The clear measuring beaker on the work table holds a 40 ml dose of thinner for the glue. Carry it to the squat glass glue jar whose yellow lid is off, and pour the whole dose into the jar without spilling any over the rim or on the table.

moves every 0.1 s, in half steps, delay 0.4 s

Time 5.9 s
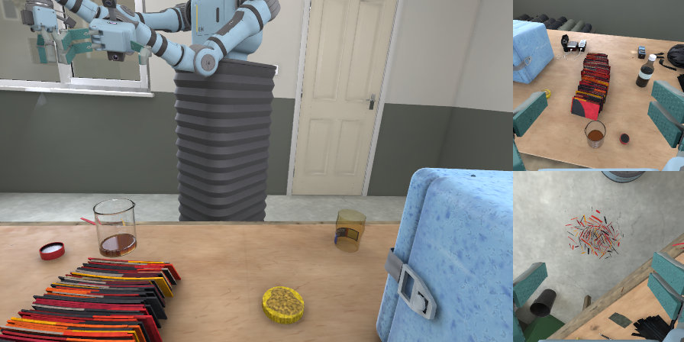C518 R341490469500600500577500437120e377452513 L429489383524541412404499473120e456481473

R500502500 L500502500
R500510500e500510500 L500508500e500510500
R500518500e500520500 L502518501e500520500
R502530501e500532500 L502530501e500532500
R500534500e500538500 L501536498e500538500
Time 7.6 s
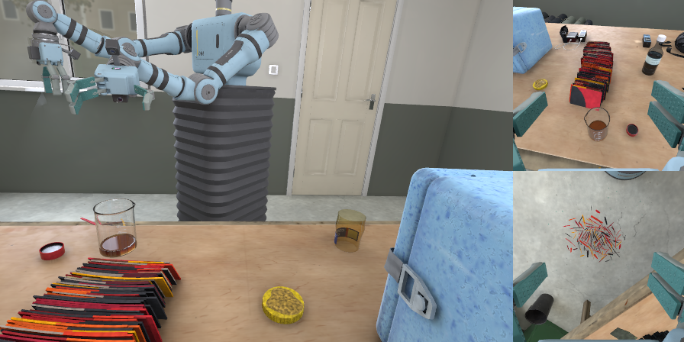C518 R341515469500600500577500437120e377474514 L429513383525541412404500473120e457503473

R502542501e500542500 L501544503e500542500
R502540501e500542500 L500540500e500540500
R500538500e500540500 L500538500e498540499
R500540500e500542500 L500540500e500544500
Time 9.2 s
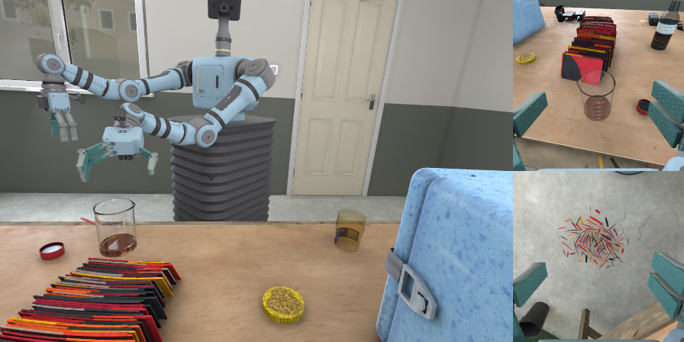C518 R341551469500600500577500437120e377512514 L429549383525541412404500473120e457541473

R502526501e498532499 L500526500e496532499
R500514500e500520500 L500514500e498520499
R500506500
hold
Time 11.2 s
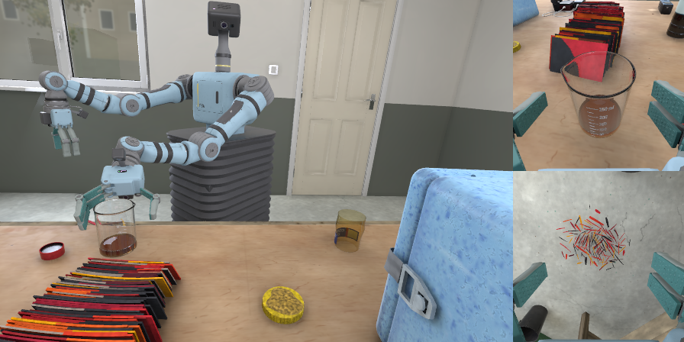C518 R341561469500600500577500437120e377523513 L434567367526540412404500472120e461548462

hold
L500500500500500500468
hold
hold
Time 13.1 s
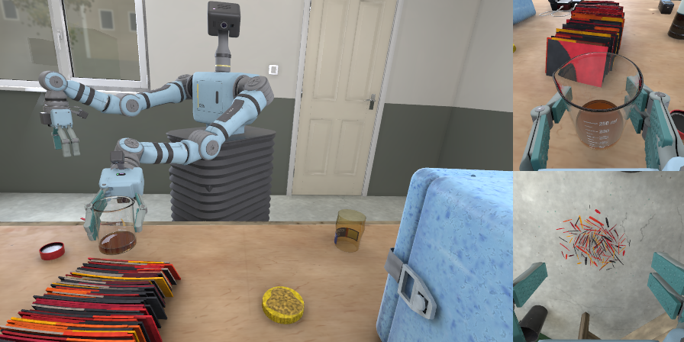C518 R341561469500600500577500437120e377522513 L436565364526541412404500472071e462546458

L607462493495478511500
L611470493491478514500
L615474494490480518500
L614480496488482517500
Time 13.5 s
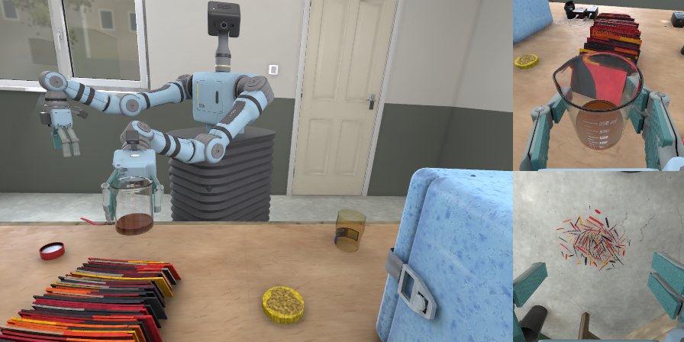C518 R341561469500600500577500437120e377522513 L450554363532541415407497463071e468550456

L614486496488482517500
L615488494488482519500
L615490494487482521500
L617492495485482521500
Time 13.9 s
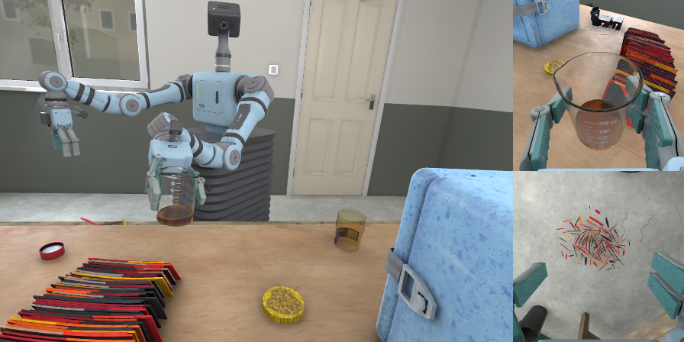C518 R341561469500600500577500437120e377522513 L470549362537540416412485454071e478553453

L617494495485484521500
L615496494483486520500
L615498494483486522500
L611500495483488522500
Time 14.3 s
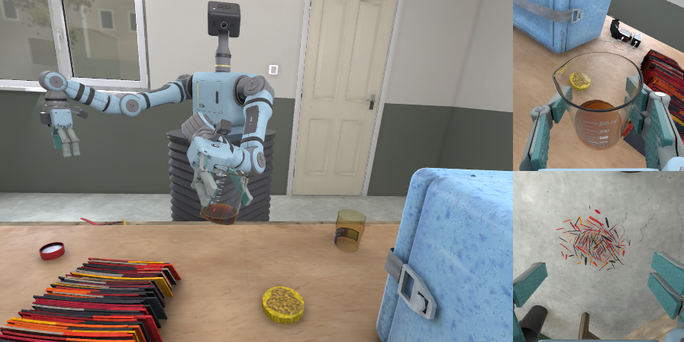C518 R341561469500600500577500437120e377522513 L496547361541538417423466446071e505556449

L606500495483488522500
L594500496481490521500
L580500498483492520500
L561500498487494515500
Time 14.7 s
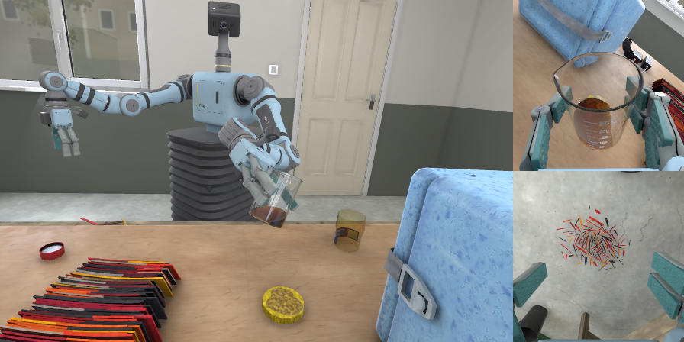C518 R341561469500600500577500437120e377522513 L516547360543534416433450445071e525551449

L544500499490494512500
L527500500493496508500
L515498500496498505500
L508498500
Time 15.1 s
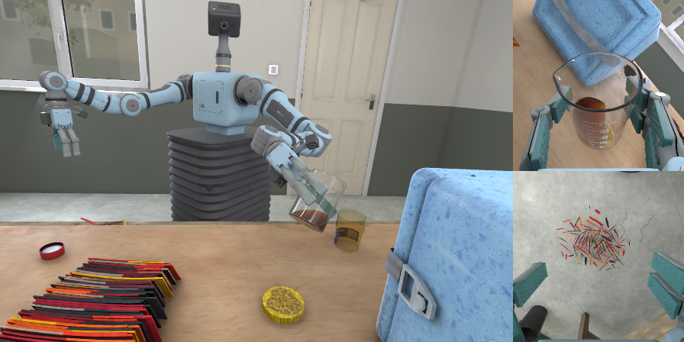C518 R341561469500600500577500437120e377522513 L535547359543529415444435449071e548537453

hold
hold
hold
hold
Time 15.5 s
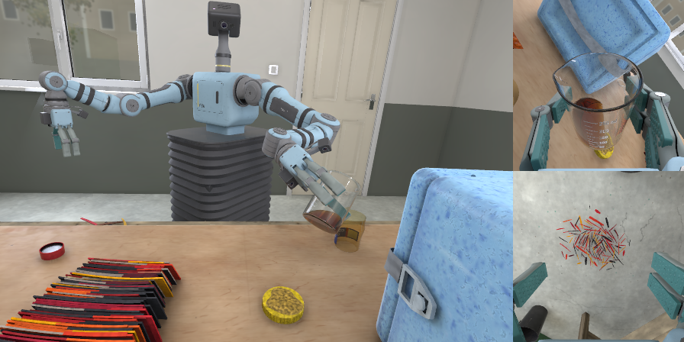C518 R341561469500600500577500437120e377523513 L540548358543528414448430451071e554528453

L501502503497498503500
L507506504491496508500
L515514507486492512500
L518518510482490517500
L520516510478488523500
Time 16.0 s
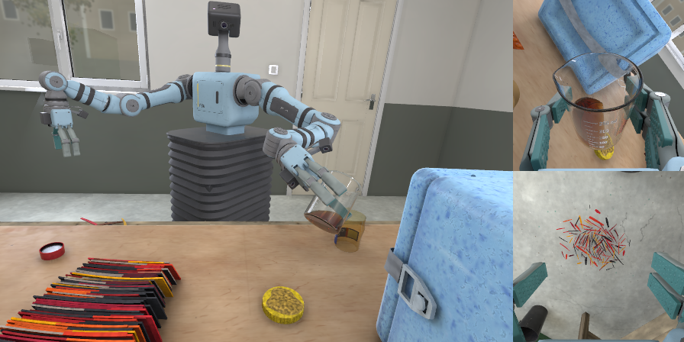C518 R341561469500600500577500437120e377523513 L540548358544528414449429451071e554528453

L520512510476486522500
L518506510474486521500
L516500509476486518500
L513500506479488514500
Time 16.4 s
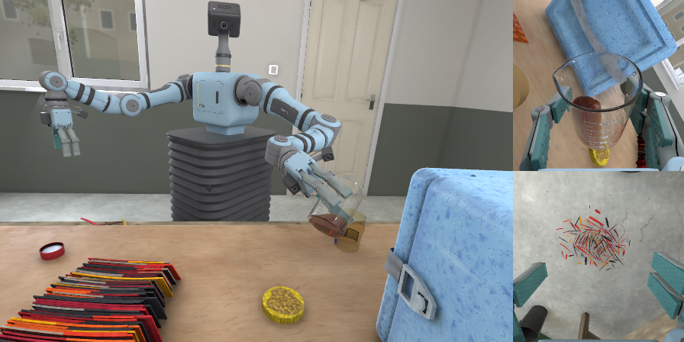C518 R341561469500600500577500437120e377523513 L543551360546523414459420457071e555529455

L509498505481490513500
L506498502484492512500
L506498502486494510500
L506498502484494510500
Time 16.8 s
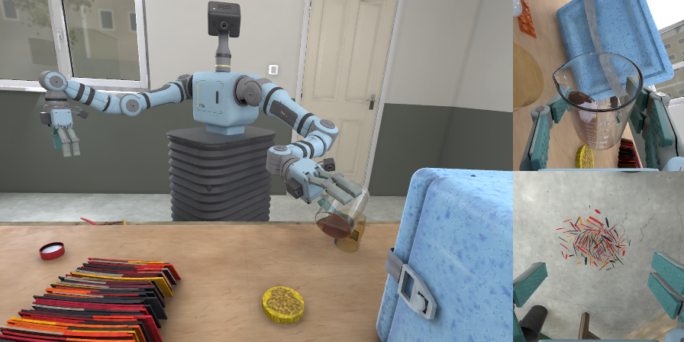C518 R341561469500600500577500437120e377523513 L547552361552514416476408470071e554535457

L505500504484492510500
L505498504484492510500
L505498504484492510500
L505498504485494508500
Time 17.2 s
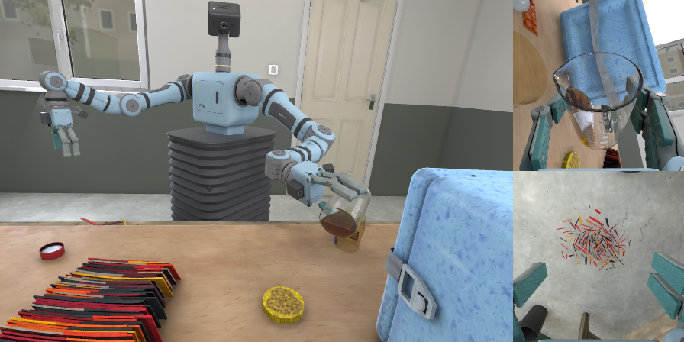C518 R341561469500600500577500437120e377523513 L548552362555510417484404478071e552538458

L505498504485494508500
L505496504485492508500
L505496504482492509500
L505494504482492509500
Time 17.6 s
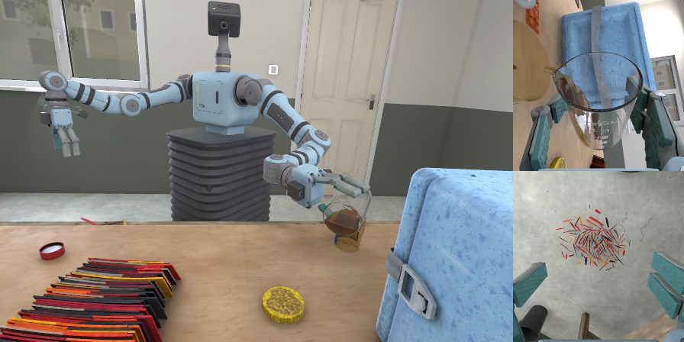C518 R341561469500600500577500437120e377523513 L549552362559505419492401489071e550542458

L507494504483494507500
L506494506483492507500
L506494506482492509500
L506494506481492509500
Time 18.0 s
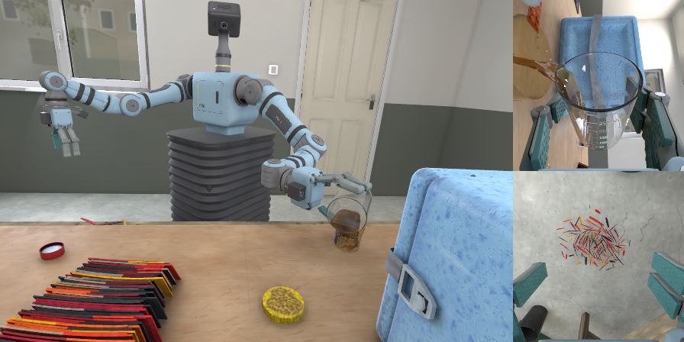C518 R341561469500600500577500437120e377523513 L551551363563499422499400500071e547545458

L508492509481492509500
L507492511481490509500
L508492509481490509500
L505494506484494505500
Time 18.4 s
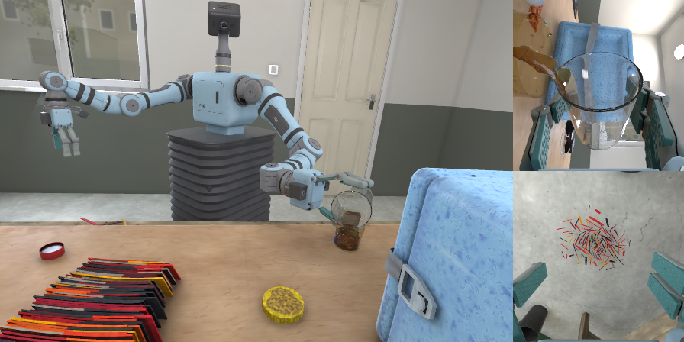C518 R341561469500600500577500437120e377523513 L552550364567494426504401513071e544548458

L503496505491496503500
hold
hold
hold
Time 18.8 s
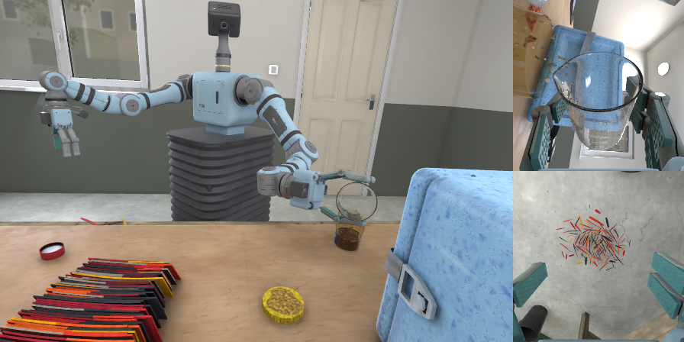C518 R341561469500600500577500437120e377523513 L554549365572488432509404527070e541550458

hold
hold
hold
hold
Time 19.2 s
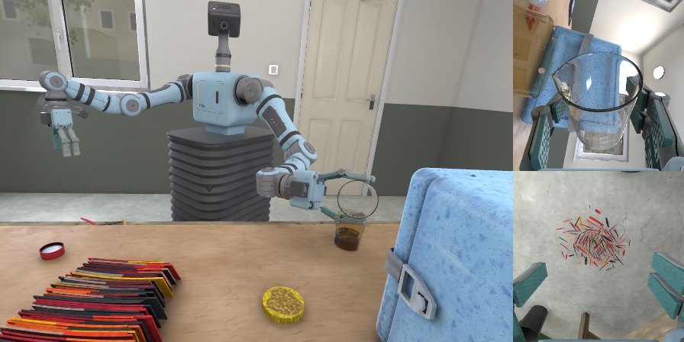C518 R341561469500600500577500437120e377523513 L554548366573487433510405529070e540551457

hold
hold
hold
hold
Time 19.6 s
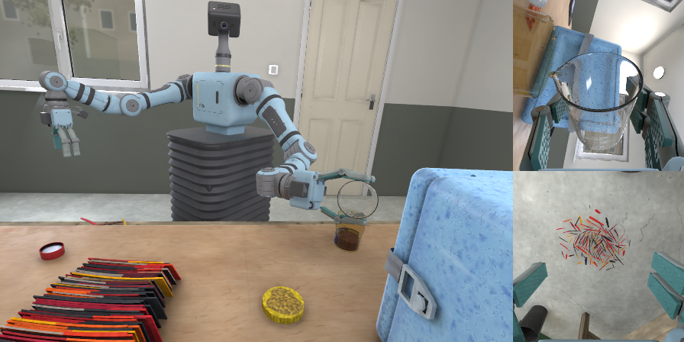C518 R341561469500600500577500437120e377523513 L554548366573487433510405529070e540551457

hold
hold
hold
hold
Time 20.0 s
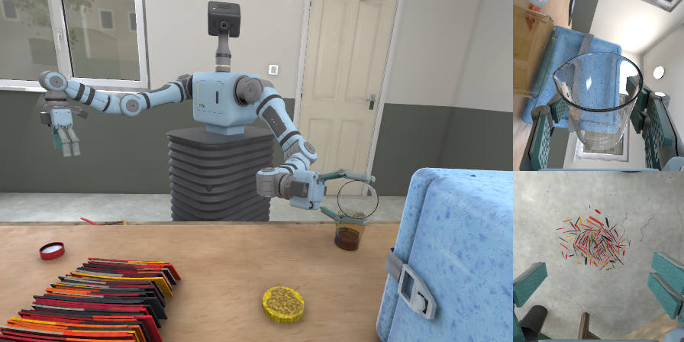C518 R341561469500600500577500437120e377523513 L554548366573487433510405529070e540551457

hold
hold
hold
hold
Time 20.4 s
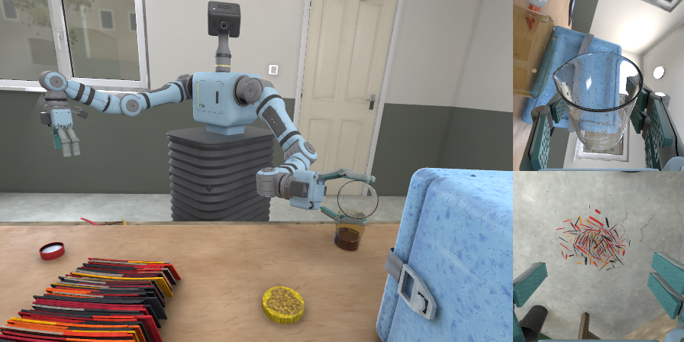C518 R341561469500600500577500437120e377523513 L554548366573487433510405529070e540551457

L498500499503502497500
L495502496510506495500
L492502491521510492500
L489504488531514487500
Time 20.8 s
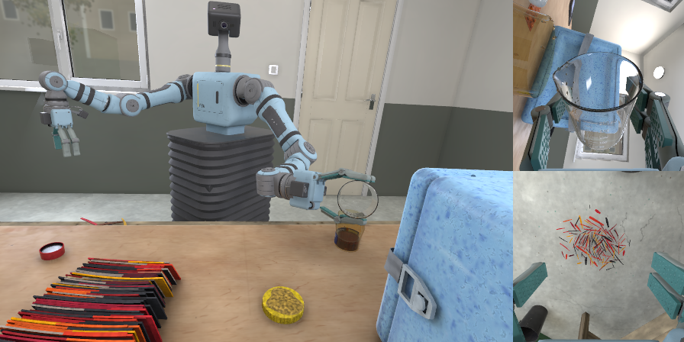C518 R341561469500600500577500437120e377523513 L554548366573487433510405529070e540551457

L485506487541518481500
L483506488544520478500
L482504490548522475500
L482502492546522473500
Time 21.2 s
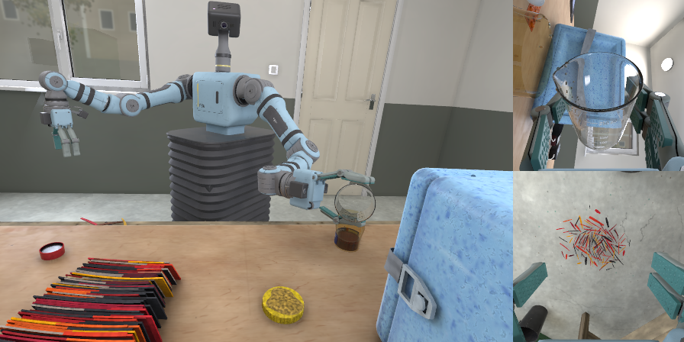C518 R341561469500600500577500437120e377523513 L553549364569491428506402518070e542550458

L479500493545522470500
L475498492545522470500
L467494492543522469500
L459490491541520469500
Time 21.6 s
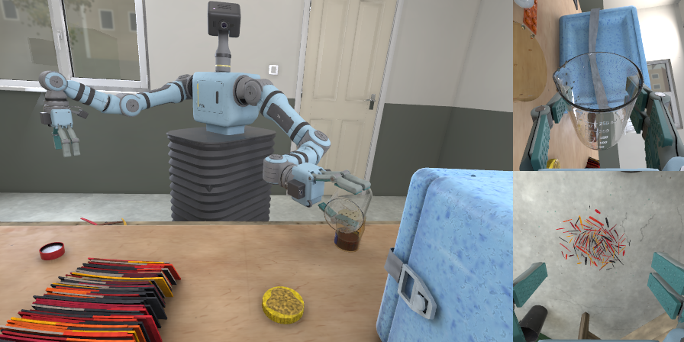C518 R341561469500600500577500437120e377522513 L549551362556507418487402483070e552539458

L450490493537518470500
L441490494530518470500
L434490496525514472500
L429492501523510474500
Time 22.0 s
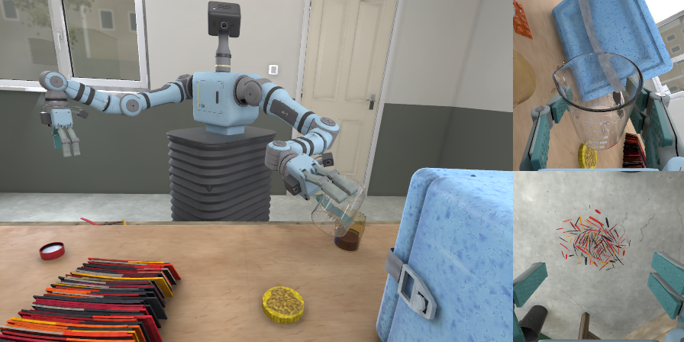C518 R341561469500600500577500437120e377523513 L543550361547520414465415461070e555531456

L415494503523510474500
L403494503521512473500
L387496505521514473500
L376498507521514473500
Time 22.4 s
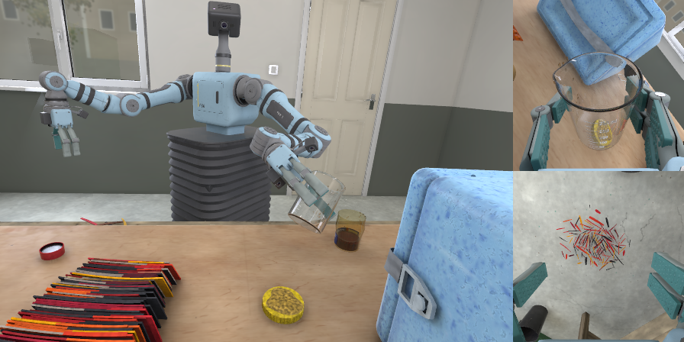C518 R341561469500600500577500437120e377523513 L531548360544531416445434448070e548538453

L372500508518516474500
L374502507516516476500
L374504507516518476500
L376506507515518478500
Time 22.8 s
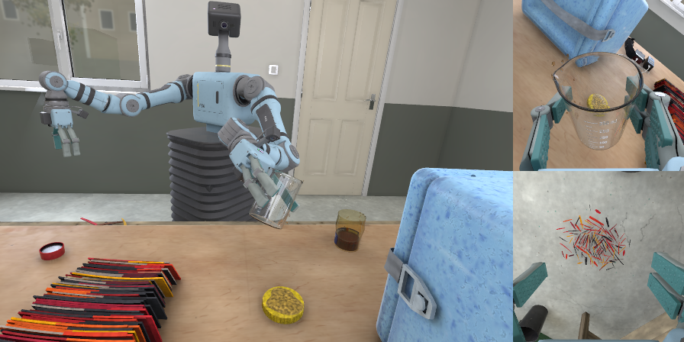C518 R341561469500600500577500437120e377523513 L510547360543536418430455444070e525551449

L376512509513518479500
L376516507510520480500
L376522507510522480500
L377528506510522482500
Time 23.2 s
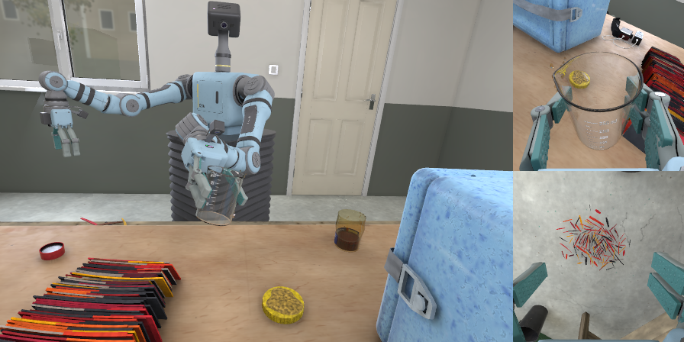C518 R341561469500600500577500437120e377523513 L484548361542539418418476447070e495556450

L381540507507524485500
L389552507505524491500
L415560505503520499500
L441562502501516503500
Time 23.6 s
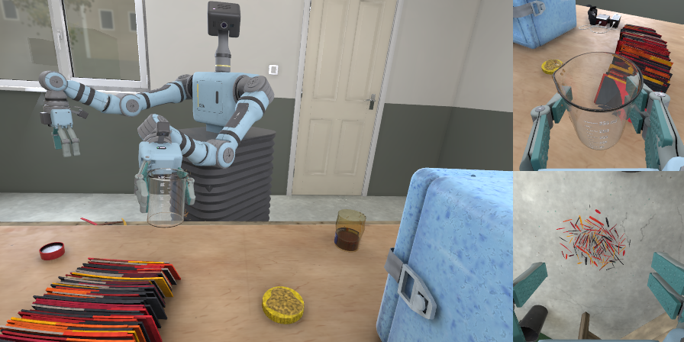C518 R341561469500600500577500437120e377523513 L459551363537540416410494457070e474552454

L470556501501510503500
L489542501
L500526500
L503514499
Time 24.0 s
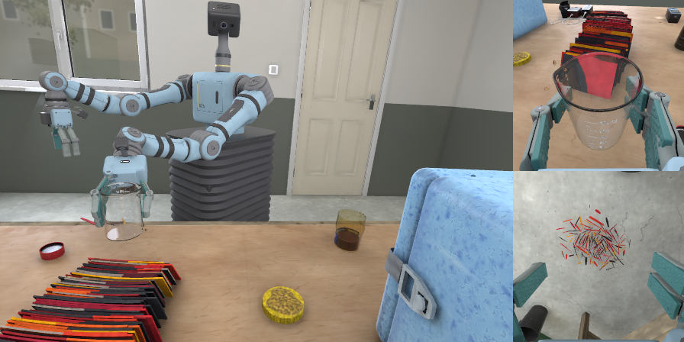C518 R341561469500600500577500437120e377523513 L436563364527540412404501470070e461546458

L503506499
hold
hold
L502502501500500500529
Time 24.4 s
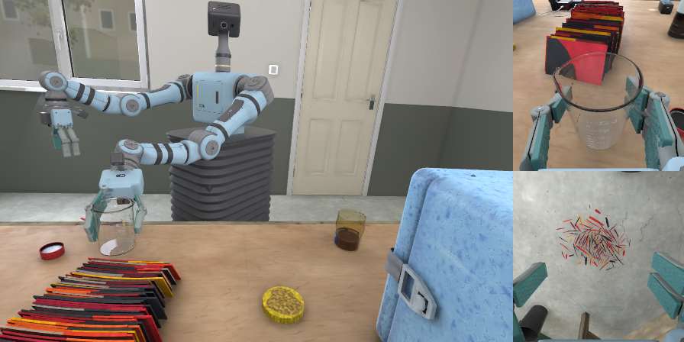C518 R341561469500600500577500437120e377523513 L435569364525540412404500472070e461546459

hold
hold
hold
hold
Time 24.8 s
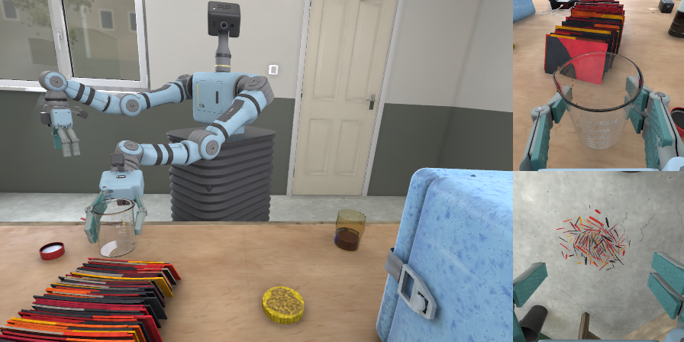C518 R341561469500600500577500437120e377523513 L435569364525541412404500472072e461546458

hold
L499498504500500500520
L498494508
L494490519
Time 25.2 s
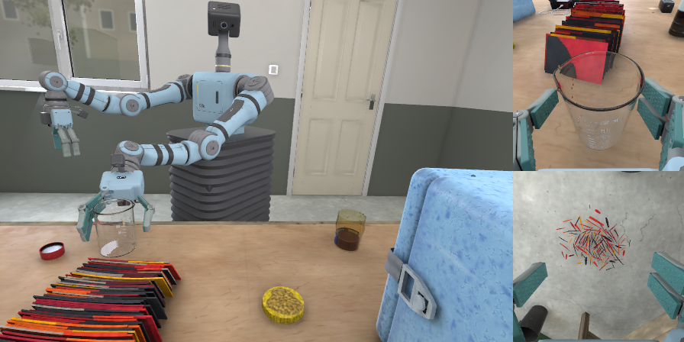C518 R341561469500600500577500437120e377523513 L435569364525541412404500472100e461546459

L492486533
L487478548
L485472560
L482470564
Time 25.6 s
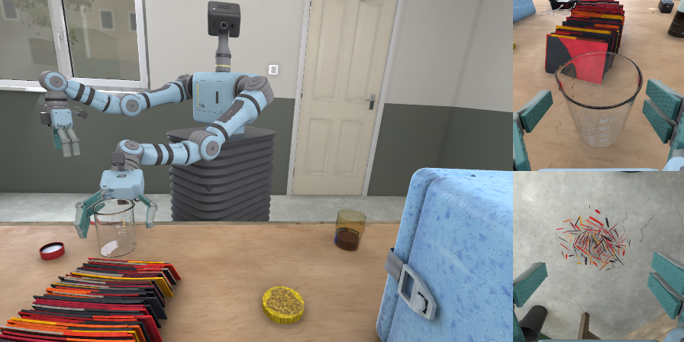C518 R341561469500600500577500437120e377523513 L435569365525541412404500472118e461546459

L483472560
L487478548
L491484535
L496490520
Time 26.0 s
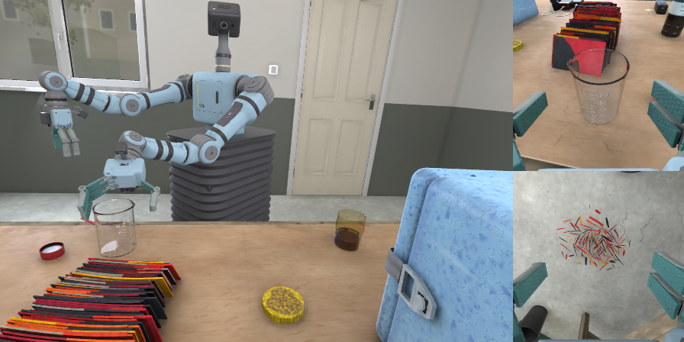C518 R341561469500600500577500437120e377522513 L431563377524541412404500473120e459552469

hold
L499500502
hold
hold
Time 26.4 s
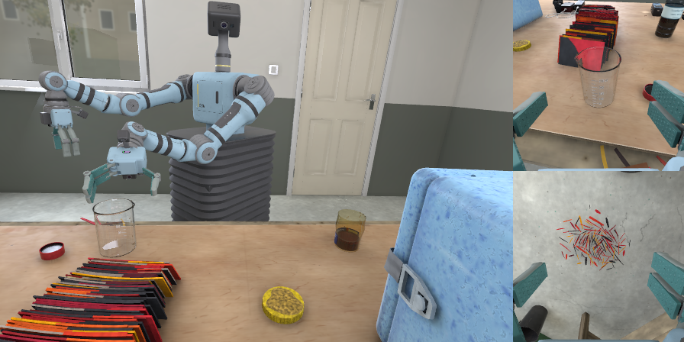C518 R341561469500600500577500437120e377522513 L429560384525541412404500473120e457553474

hold
hold
hold
hold
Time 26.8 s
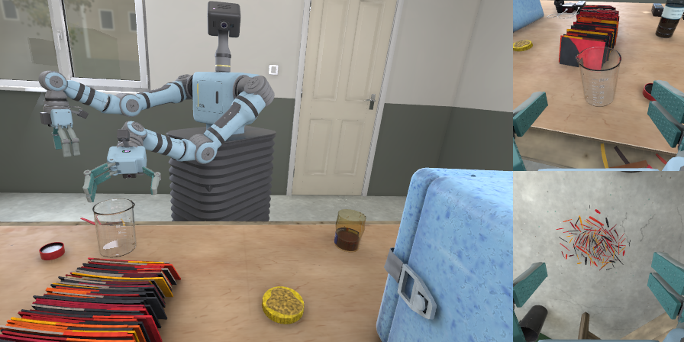C518 R341561469500600500577500437120e377523513 L429560385525541412404500472120e456553475

hold
hold
hold
hold
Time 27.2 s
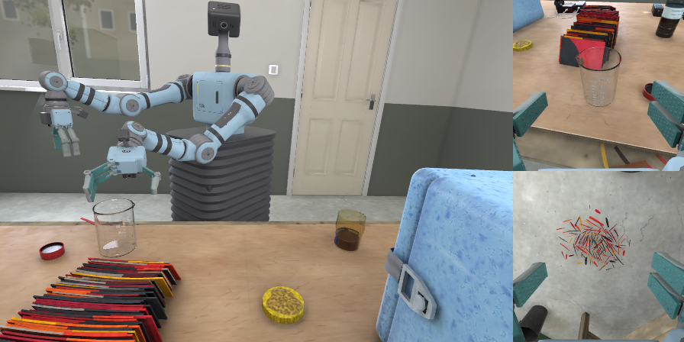C518 R341561469500600500577500437120e377523513 L429560385525541412404500472120e456553475

hold
hold
hold
hold
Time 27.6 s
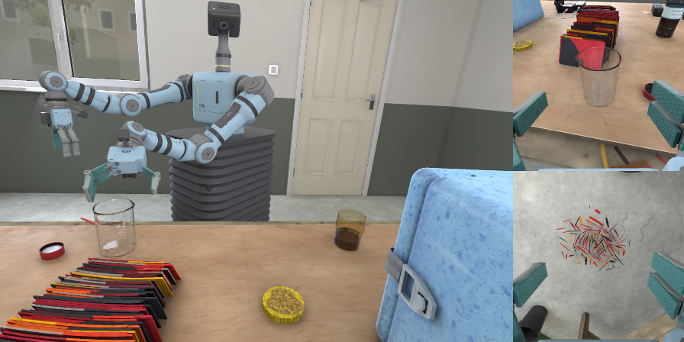C518 R341561469500600500577500437120e377523513 L429560385525541412404500472120e456553475

hold
hold
hold
hold
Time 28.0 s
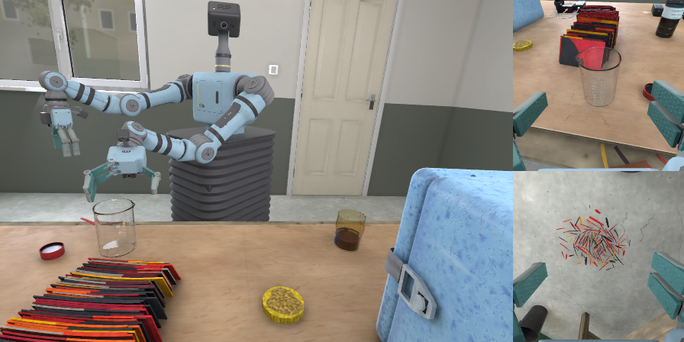C518 R341561469500600500577500437120e377523513 L429560385525541412404500472120e456553475

done
